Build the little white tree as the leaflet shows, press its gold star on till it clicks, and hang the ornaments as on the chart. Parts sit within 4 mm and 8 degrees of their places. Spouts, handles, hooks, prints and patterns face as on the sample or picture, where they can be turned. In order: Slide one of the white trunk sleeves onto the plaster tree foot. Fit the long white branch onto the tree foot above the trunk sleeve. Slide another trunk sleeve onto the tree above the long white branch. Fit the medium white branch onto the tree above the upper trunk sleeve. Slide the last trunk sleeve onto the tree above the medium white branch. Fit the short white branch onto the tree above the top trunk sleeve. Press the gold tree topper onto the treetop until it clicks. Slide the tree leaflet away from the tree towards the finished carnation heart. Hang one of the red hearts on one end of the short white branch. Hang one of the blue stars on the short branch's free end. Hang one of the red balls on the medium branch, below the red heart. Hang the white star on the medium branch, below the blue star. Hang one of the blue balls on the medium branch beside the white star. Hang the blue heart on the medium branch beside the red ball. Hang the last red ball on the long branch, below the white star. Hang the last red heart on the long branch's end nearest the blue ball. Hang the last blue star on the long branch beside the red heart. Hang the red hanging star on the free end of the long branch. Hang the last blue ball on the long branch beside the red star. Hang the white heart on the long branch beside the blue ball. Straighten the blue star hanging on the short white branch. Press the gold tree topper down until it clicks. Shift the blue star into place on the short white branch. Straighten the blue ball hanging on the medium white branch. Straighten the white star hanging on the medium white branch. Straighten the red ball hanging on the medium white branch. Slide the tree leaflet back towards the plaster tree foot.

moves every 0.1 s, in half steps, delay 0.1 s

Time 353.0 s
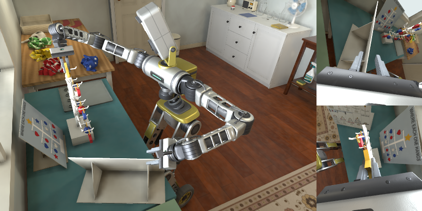C536 R381649529518591462410500457012e408634601 L491686414429561536500449586036e588656437

R500520500500500500500
R500524500
R500528500
R500532500
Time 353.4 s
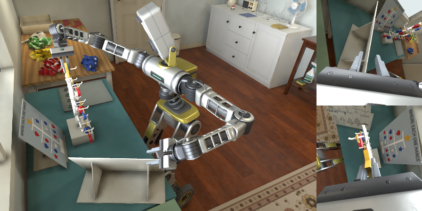C536 R381650529518590461410499457012e408634602 L492686414429561536500449586036e588656437

R500536500502500499500
R498502499500500500500
R498502499502500499500
hold
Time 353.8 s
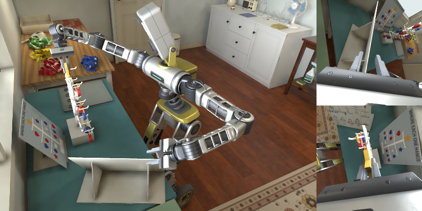C536 R381650529518590461410500457012e408634602 L491686414429561536500449586036e588656437

R499502502
hold
hold
hold
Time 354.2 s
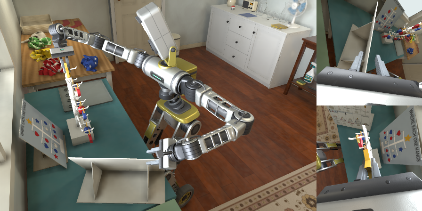C536 R381650529518590461410500457012e408634602 L491686414429561536500449586036e588656437

hold
R501498502502500501500
R501496502
hold
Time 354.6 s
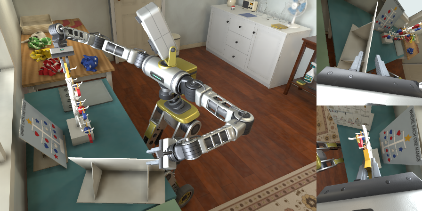C536 R381650529518590461410500457012e408634602 L491686414429561536500449586036e588656437

hold
hold
hold
hold
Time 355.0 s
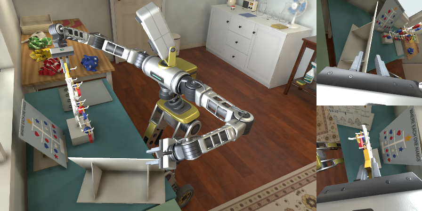C536 R381650529518590461410500457012e408634602 L491686414429561536500449586036e588656437

hold
hold
hold
hold
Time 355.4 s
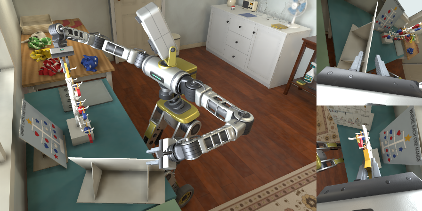C536 R381650529518590461410500457012e408634602 L491686414429561536500449586036e588656437

hold
hold
hold
hold
hold
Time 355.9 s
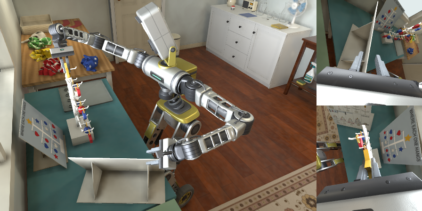C536 R381650529518590461410500457012e408634602 L491686414429561536500449586036e588656437

hold
hold
hold
hold
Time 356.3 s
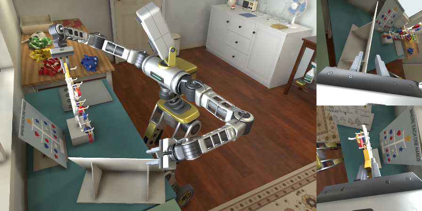C536 R381650529518590461410500457012e408634602 L491686414429561536500449586036e588656437

hold
hold
hold
hold
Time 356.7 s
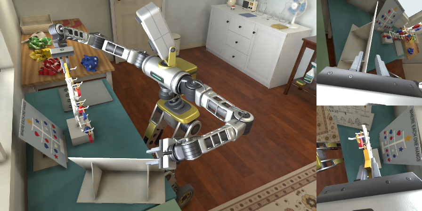C536 R381650529518590461410500457012e408634602 L491686414429561536500449586036e588656437

hold
hold
hold
hold
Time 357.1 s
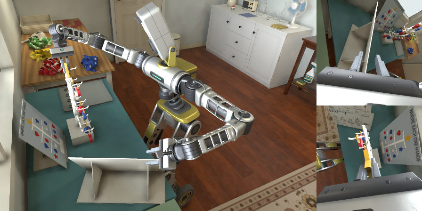C536 R381650529518590461410500457012e408634602 L491686414429561536500449586036e588656437

hold
hold
hold
hold
hold
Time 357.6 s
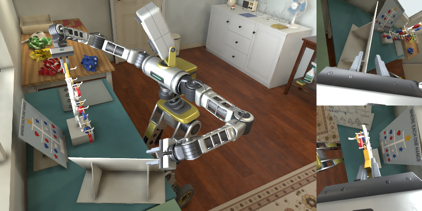C536 R381650529518590461410500457012e408634602 L491686414429561536500449586036e588656437

hold
hold
hold
hold
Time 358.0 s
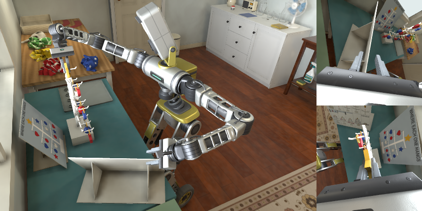C536 R381650529518590461410500457012e408634602 L491686414429561536500449586036e588656437

R501496502502500501515
hold
hold
R500498500500500500500
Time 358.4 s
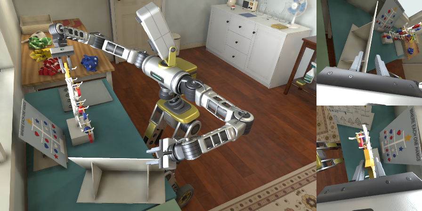C536 R381649529518591462410500457027e408634602 L491686414429561536500449586036e588656437

hold
hold
R499492502
R496482507
R492466514
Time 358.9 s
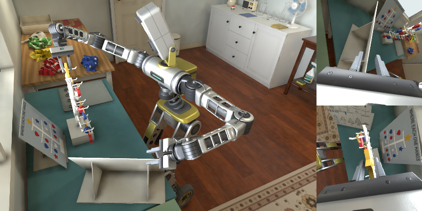C536 R381648529518591462410500457027e408634601 L491686414429561536500449586036e588656437

R490452522
R487448530494502500500
R483456539484506498500
R474472555470508496500
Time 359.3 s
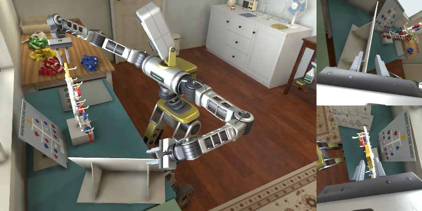C536 R379639534518589459409499458027e409630600 L491686414429561536500449586036e588656437

R468494570458508492500
R463516581453506489500
R459530586453502483500
R459536580456496479500
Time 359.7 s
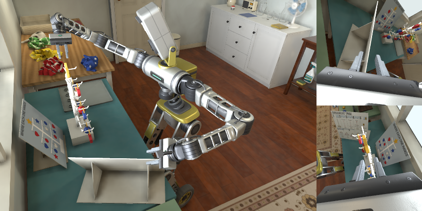C536 R371638550521571433407493464027e411638615 L491686414429561536500449586036e588656437

R464540569461490477500
R476536549469488477500
R486526529480490482500
R495514511491494489500
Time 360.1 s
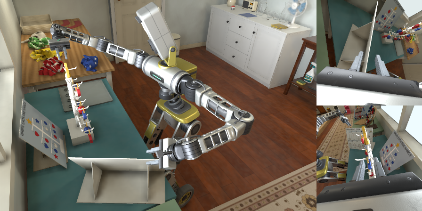C536 R365646563536546419409499459027e411647620 L491686414429561536500449586036e588656437

R499506502
hold
hold
R503504490
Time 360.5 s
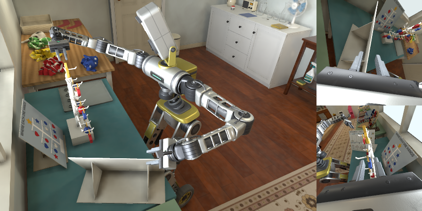C536 R364647564539543419410500457027e410648618 L491686414429561536500449586036e588656437

R507508481
R512514472e506506514
R512518464498500499500e508506515
R512518464
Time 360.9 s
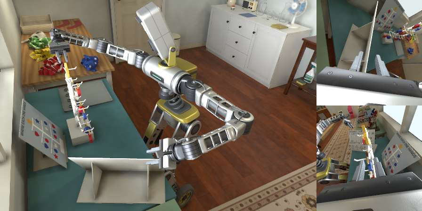C536 R366650559539543419410500457027e411649620 L491686414429561536500449586036e588656437

R511516470
R506510479
R501508488
R498504493
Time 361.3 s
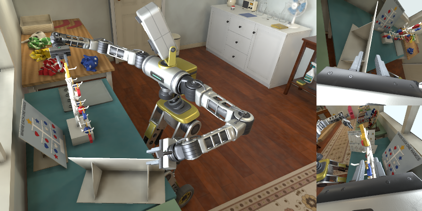C536 R368652554539543418410500457027e412650621 L491686414429561536500449586036e588656437

R495500495
R495500496
R496500499
R498500499
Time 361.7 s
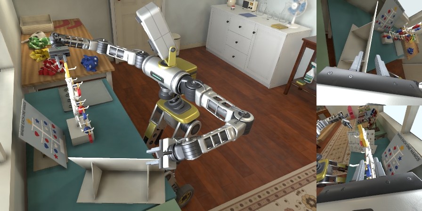C536 R367653553539543418410500457027e411650620 L491686414429561536500449586036e588656437

R498500499
hold
hold
hold
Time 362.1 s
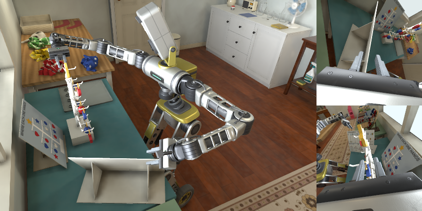C536 R367653552539543418410500457027e411650619 L491686414429561536500449586036e588656437

hold
hold
hold
hold
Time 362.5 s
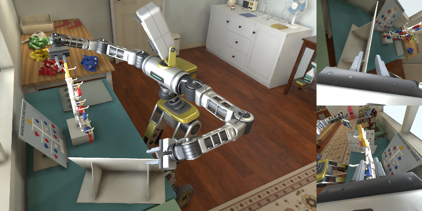C536 R367653552539543418410500457027e411650619 L491686414429561536500449586036e588656437

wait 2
R502498501
R501498504
R499496510
R496492520
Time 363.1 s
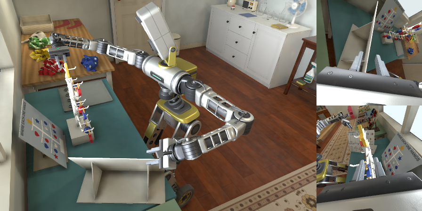C536 R367653553539543418410500457027e411650620 L491686414429561536500449586036e588656437

R488482534
R484476543501504498500
R487478540504512495500
R493484533507522491500
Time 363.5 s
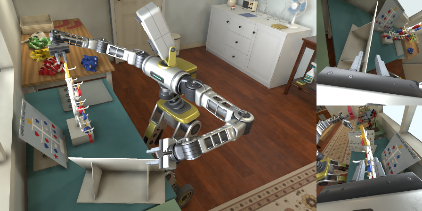C536 R365649559538543418409501458027e411649619 L491686414429561536500449586036e588656437

R503492526505532491500
R514496518505540491538
R521500514502544494500
R526502511498544499500
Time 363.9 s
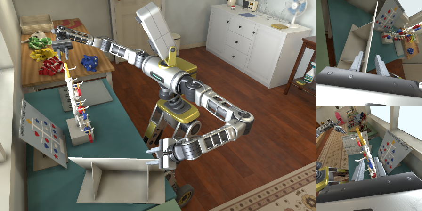C536 R365647565522544413402508480044e417651630 L491686414429561536500449586036e588656437

R528506512495544505500
R530508513492542508500
R530510511488542513500
R531514507484544518500e597532554
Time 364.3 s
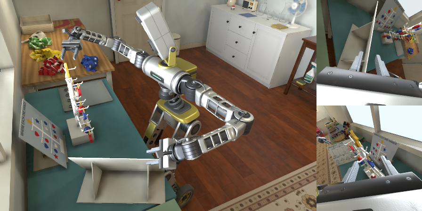C536 R371648568491541409401506512065e434656647 L491686414429561536500449586036e588656437

R532518503481542522500e603536548
R532520499478540525500e600530536
R526524495478536525500e587520524
R523526494476532525500
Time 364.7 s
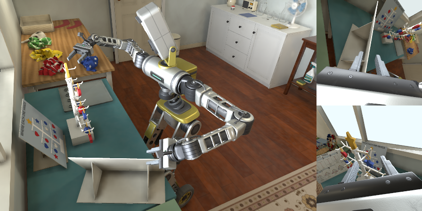C536 R377652569457525413410495543065e455663657 L491686414429561536500449586036e588656437

R519524493477528523500
R515522492480526519500
R512518489482522518500
R510518488482518518500
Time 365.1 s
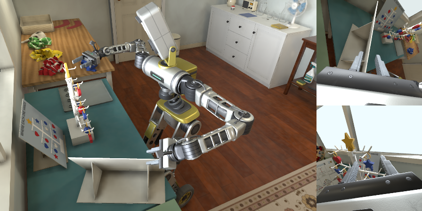C536 R381658567437503423423490563065e468661660 L491686414429561536500449586036e588656437

R508522488481518517500
R505526489481520517500
R504528487480522519500
R502530484478522519500
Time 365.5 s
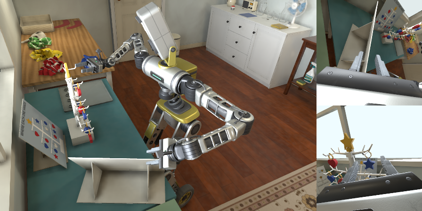C536 R384662565427485433434490574065e463651659 L491686414429561536500449586036e588656437

R500532484479522517500
R500532484479522517500
R499532483481520517500
R499530483481518515500
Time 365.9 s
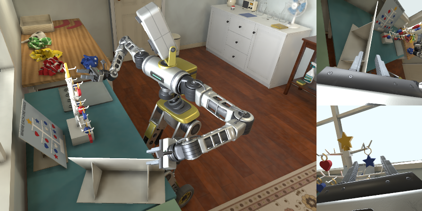C536 R384669561421465449447494585065e442656652 L491686414429561536500449586036e588656437

R499522487487514511500
R500514494492510506500
R499506498495504503500
R498502499498502501500
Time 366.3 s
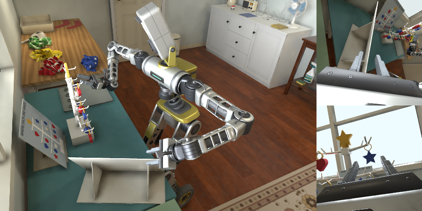C536 R384675558420454461457499590065e426660640 L491686414429561536500449586036e588656437

hold
hold
R496496499500498500500
R491492495
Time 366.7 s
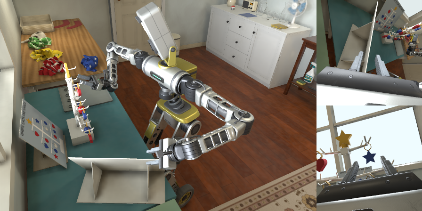C536 R384675558420453462458499591065e425661639 L491686414429561536500449586036e588656437

R479486492500498500500
R470482487500496500500
R467480484
R467480484500498500500
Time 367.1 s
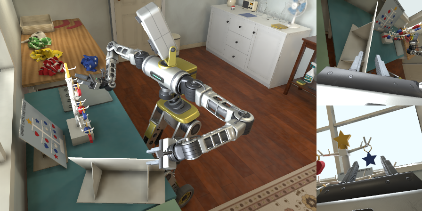C536 R380672556421453461456499590065e426660640 L491686414429561536500449586036e588656437

R471484486
R476486489
R484490491
R491494495
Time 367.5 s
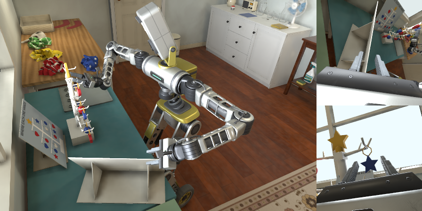C536 R374669553421453460455500589065e424660638 L491686414429561536500449586036e588656437

hold
hold
R500500500500500500494
hold
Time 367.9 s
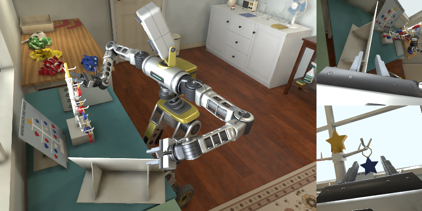C536 R372668553421453460455499589065e424660638 L491686414429561536500449586036e588656437

R500500500500500500494
hold
R500500500500500500494
hold
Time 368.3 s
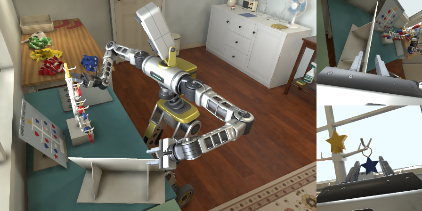C536 R372668553421453460455499589054e424660638 L491686414429561536500449586036e588656437

R500500500500500500494
hold
hold
hold
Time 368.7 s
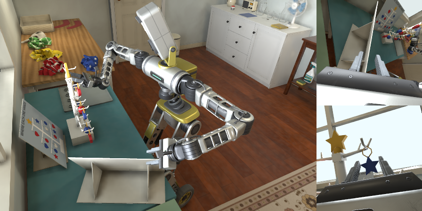C536 R372668553421453460455499589054e424660638 L491686414429561536500449586036e588656437

R500498500
R500496500
R500496500
R502496501498498499500
R506496502
